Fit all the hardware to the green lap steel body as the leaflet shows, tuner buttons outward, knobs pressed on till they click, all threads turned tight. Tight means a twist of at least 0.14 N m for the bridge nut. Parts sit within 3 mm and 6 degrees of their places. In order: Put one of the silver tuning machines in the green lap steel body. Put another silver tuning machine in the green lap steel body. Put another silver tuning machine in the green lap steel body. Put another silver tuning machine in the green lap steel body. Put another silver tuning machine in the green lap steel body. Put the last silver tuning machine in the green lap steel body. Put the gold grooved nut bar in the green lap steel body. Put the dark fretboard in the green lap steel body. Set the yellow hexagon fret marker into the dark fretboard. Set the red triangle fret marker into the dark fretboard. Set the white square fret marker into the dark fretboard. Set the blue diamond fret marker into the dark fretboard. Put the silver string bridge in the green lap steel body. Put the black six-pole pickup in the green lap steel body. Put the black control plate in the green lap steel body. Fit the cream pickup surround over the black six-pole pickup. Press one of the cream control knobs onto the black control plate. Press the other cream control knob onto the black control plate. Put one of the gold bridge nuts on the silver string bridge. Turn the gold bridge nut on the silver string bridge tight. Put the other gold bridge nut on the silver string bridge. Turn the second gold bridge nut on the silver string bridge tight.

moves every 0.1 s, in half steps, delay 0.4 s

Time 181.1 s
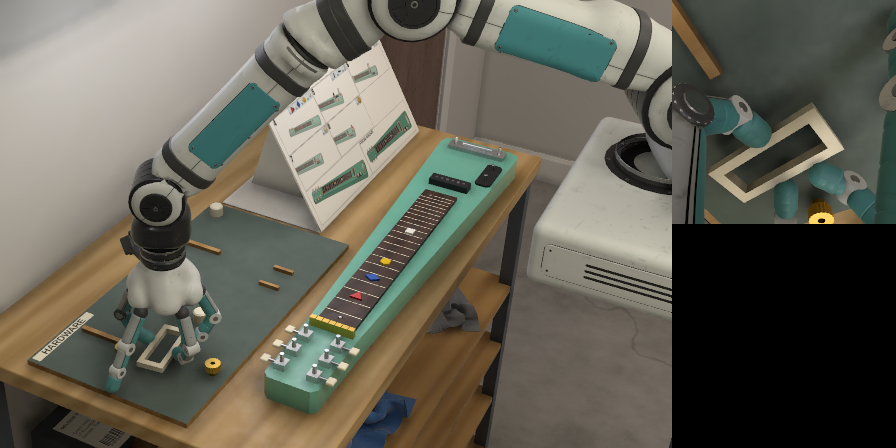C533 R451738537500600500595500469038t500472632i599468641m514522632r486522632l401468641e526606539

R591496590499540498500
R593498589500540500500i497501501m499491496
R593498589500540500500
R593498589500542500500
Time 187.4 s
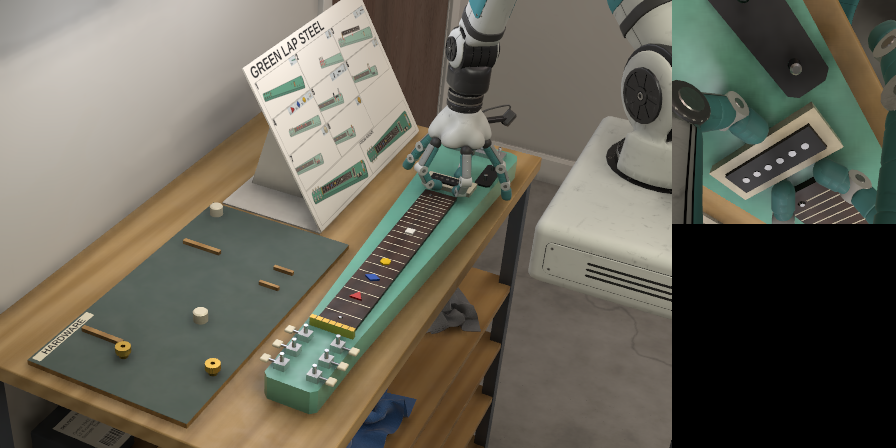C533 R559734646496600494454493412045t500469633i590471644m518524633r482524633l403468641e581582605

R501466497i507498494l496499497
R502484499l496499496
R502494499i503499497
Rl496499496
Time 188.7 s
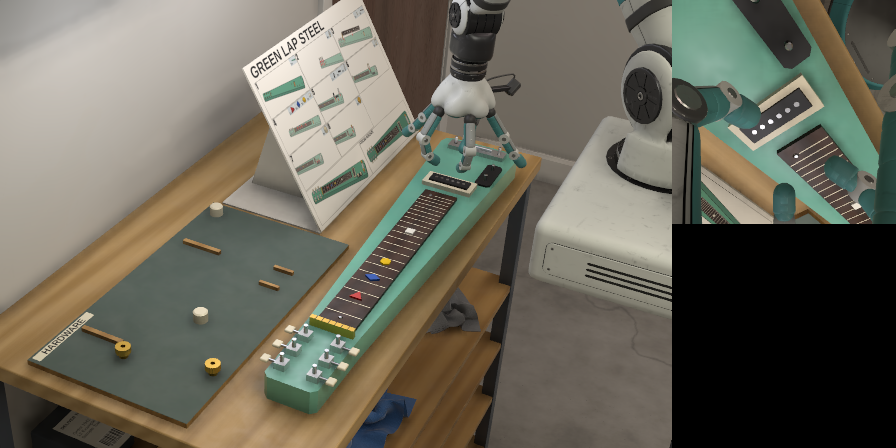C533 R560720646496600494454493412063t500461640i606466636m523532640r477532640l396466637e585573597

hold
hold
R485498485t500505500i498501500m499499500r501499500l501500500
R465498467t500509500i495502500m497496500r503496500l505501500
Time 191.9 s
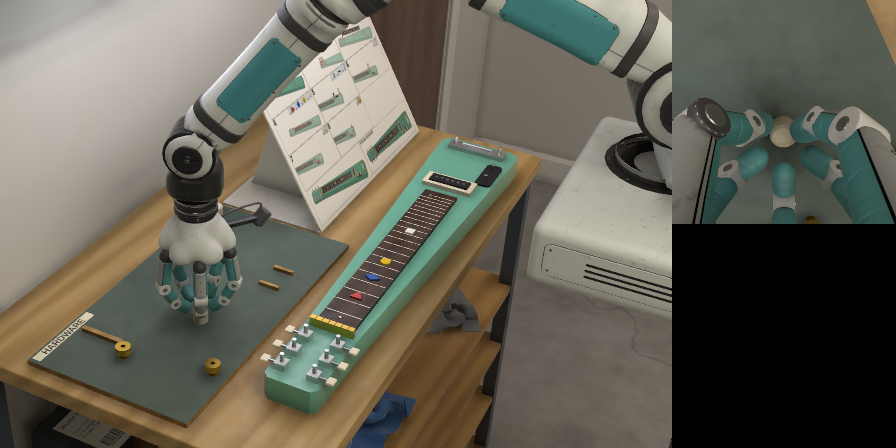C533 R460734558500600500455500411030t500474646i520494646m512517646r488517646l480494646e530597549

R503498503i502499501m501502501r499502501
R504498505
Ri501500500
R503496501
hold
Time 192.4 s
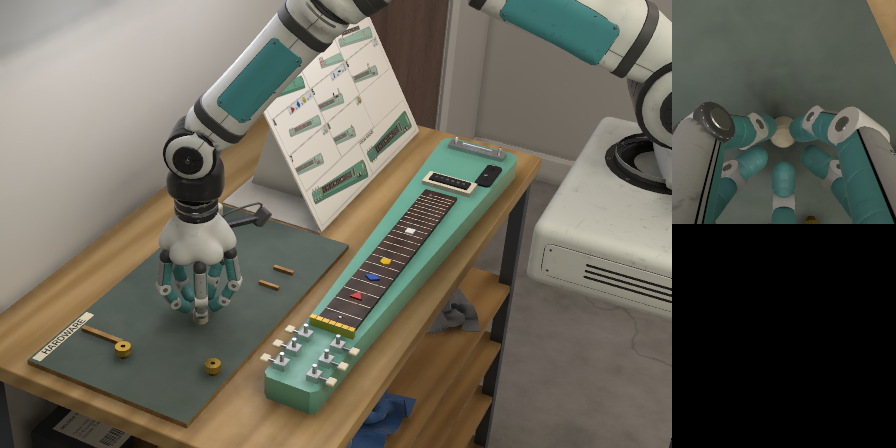C533 R460734558500600500455500411028t500477646i520493646m513517646r487517646l480493646e530597549

hold
R502504499
R502512499
R502516499
R503516501
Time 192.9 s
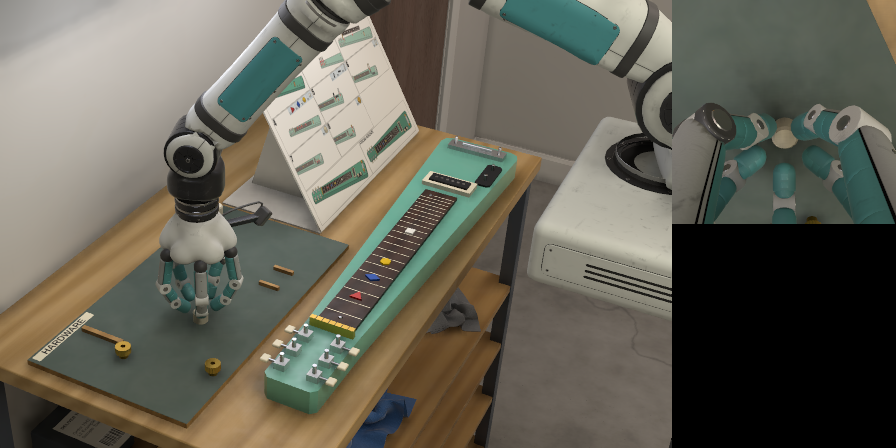C533 R460734558500600500455500411030t500477647i521493647m513518647r487518647l479493647e530597549

R504512500
R503506501
hold
R503498501
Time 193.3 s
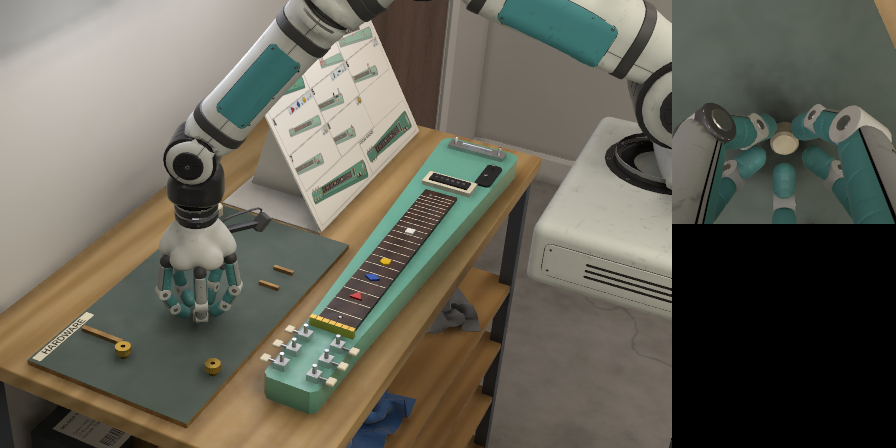C533 R460737558500600500455500411030t500477647i521493647m513518647r487518647l479493647e529599549

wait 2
R503500501t500502500i498501500m499498500r501498500l502501500
Rt500505500i495502500m497496500r503496500l505502500
Rt500505500m497496500r503496500l505502500
Rt500506500i495502500m497496500r503496500l506502500
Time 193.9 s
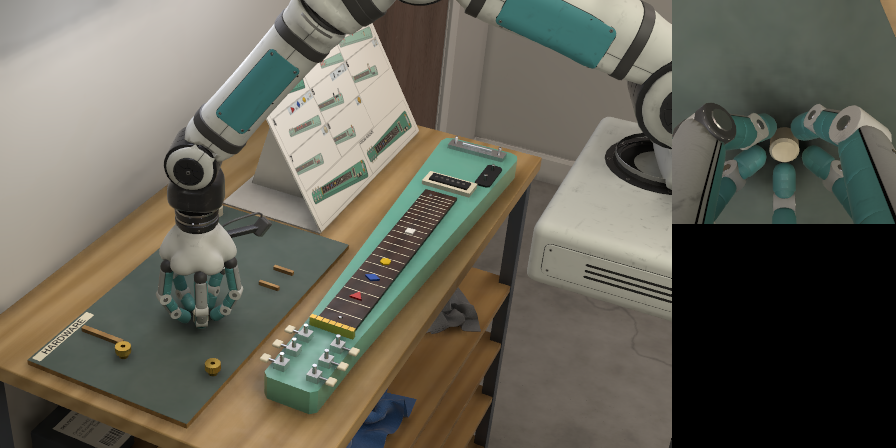C533 R460738558500600500455500411030t500477647i521493647m513518647r487518647l479493647e529600550

Rt500505500i495502500m497495500r503496500l506502500
Rt500501499i498500499m499498499r501498499l503501499
Rt500504497i493502496m496494496r504494496l507502496
Rt500508495i489503493m493490493r507490493l511503492
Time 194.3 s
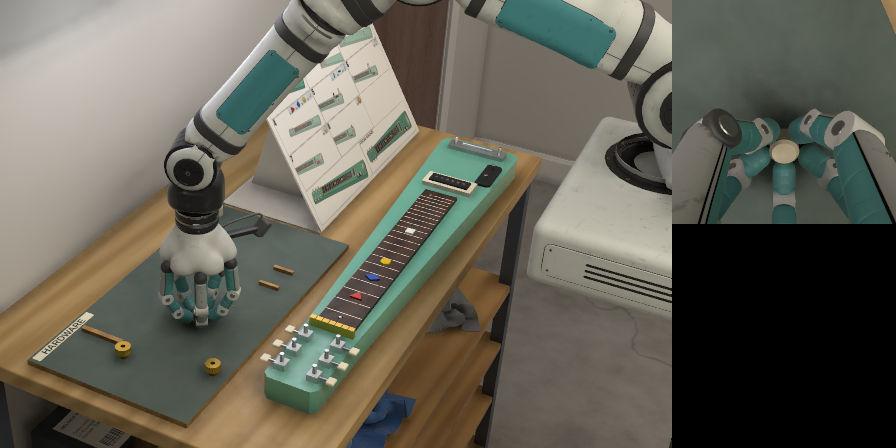C533 R460738558500600500455500411021t500482647i518495647m511515647r489515647l483494647e529600550

R503496501l512504493
R503488501i489504494
R505472502i490504494l511503494
R512454508
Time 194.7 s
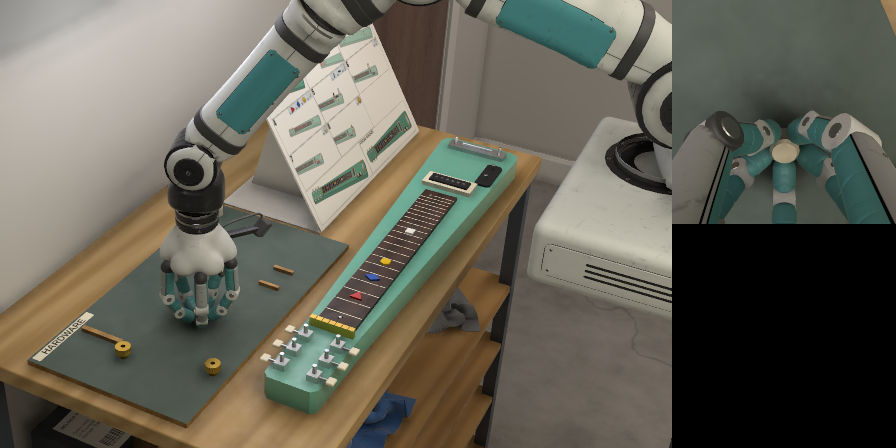C533 R460738558500600500455500411018t500483647i516495647m510514647r490514647l484495647e529600550

R532438524r506492495
R555436544
R580456567
R598480579
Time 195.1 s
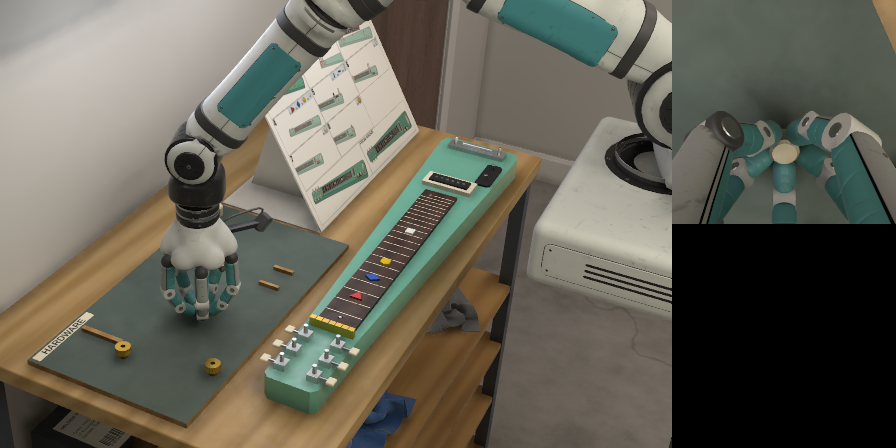C533 R460736558500600500455500411018t500484646i516495646m510513647r491514646l485495647e529598550

R604494584
R604496584
R604498584
R604498584
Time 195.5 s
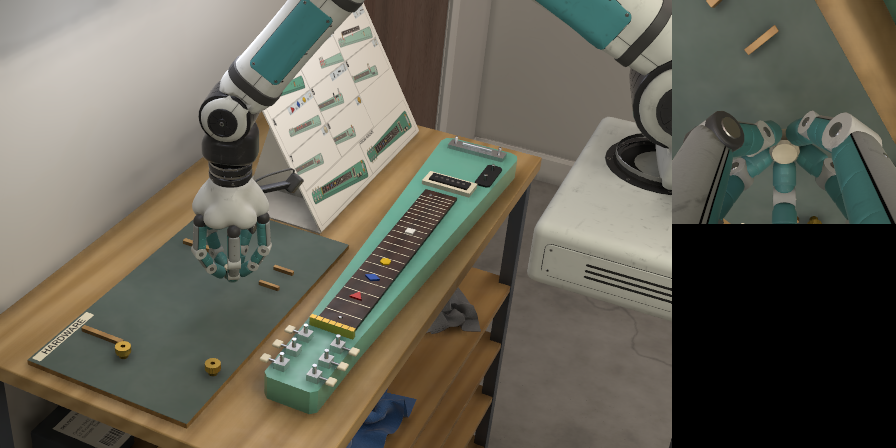C533 R473724569500600500455500411018t500484646i516495646m510513647r491514646l485495647e538586554

R604498584
R606498584
R606498584
R605498586
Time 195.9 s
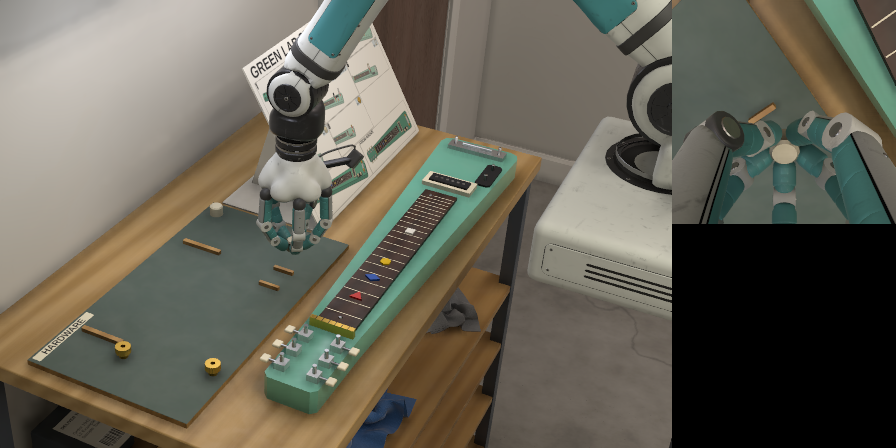C533 R495724587499600500455500411018t500484646i516495646m510513647r491514646l485495647e547577564

R605500586i490505495m492492494r505491495
R604498584
R604498583
R602498585
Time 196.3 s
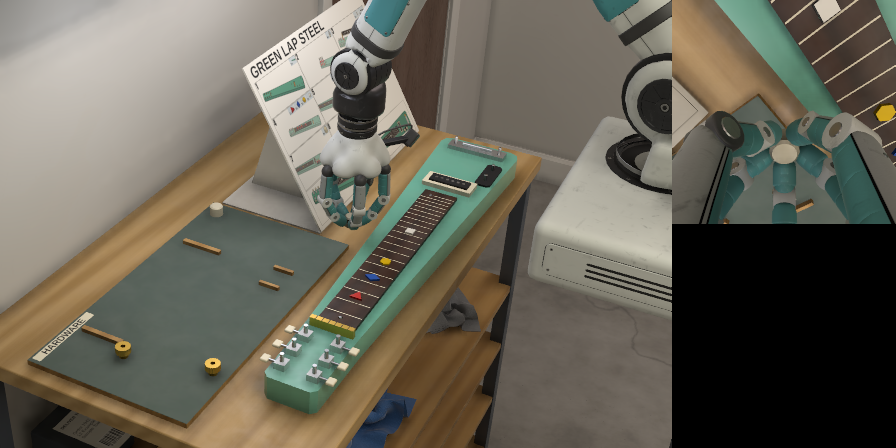C533 R518724605499600500455500411018t500484646i516495646m510513647r491514646l485495647e557573575

R604500584
R604500584
R604498584i490504494m494491494r507492494
R602498583
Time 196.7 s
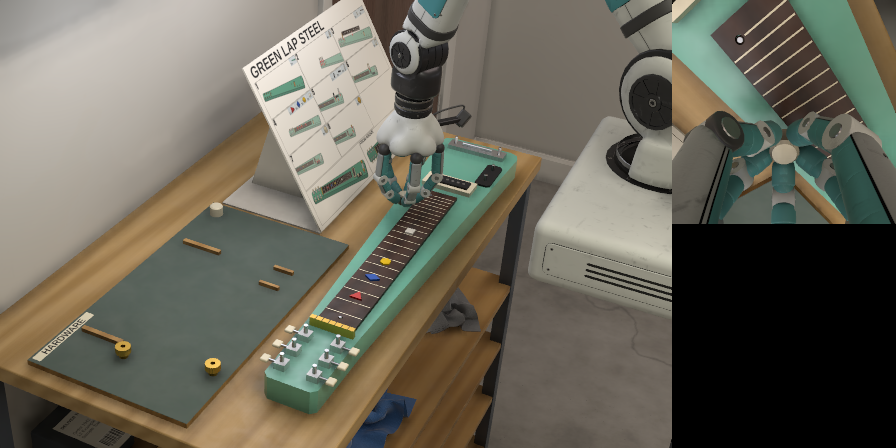C533 R540724623499600500455499411018t500484646i516495647m509514647r490513646l485495647e569571585

R587498570
R569500556
R542504534
R520508516
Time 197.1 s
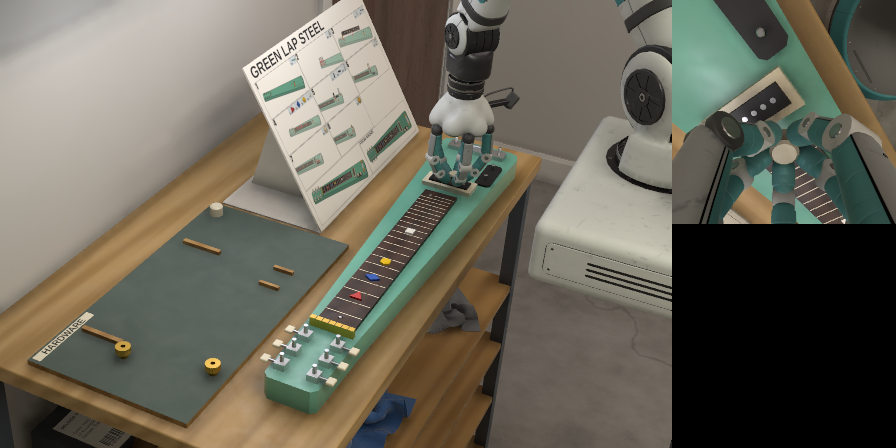C533 R562724641499600500455499411017t500484646i516495646m510514646r490513646l485495647e582572595

R506506504
hold
hold
hold
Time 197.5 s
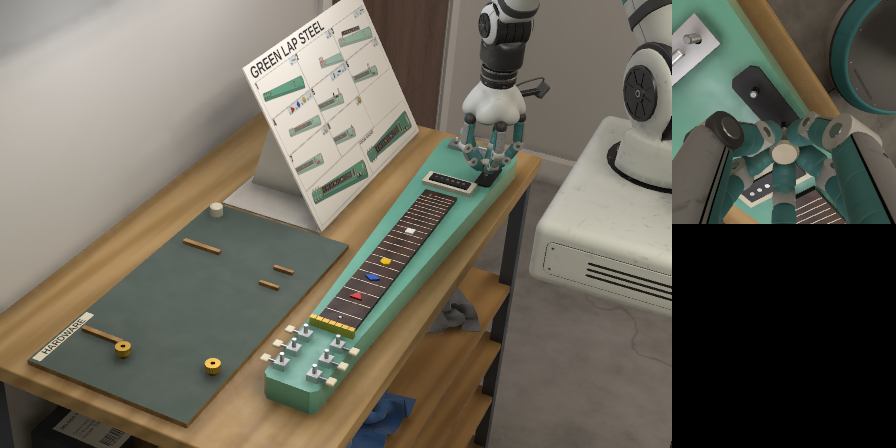C533 R575725652500600500455500411017t500484646i516495646m510514646r490513646l485495647e590575601

hold
hold
R498498494i490503494m494491494r506492495l510505494
hold
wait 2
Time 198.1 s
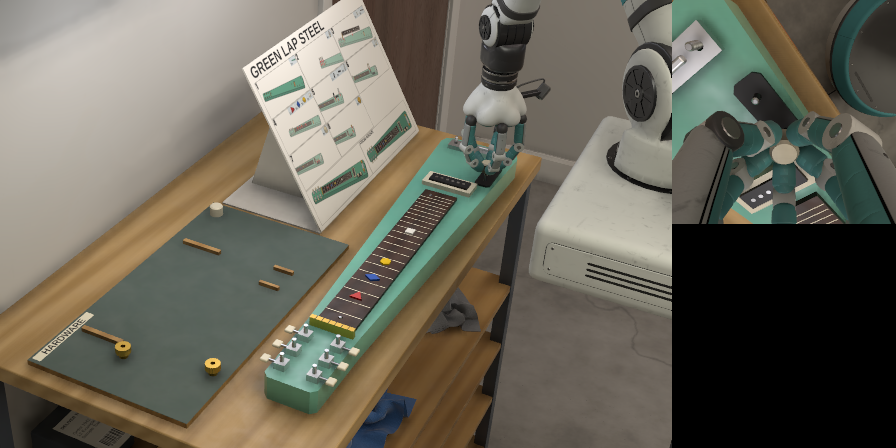C533 R575726652500600500455500411017t500484646i516495646m510514646r490513646l485495647e590575602

hold
Rl511503494
hold
hold
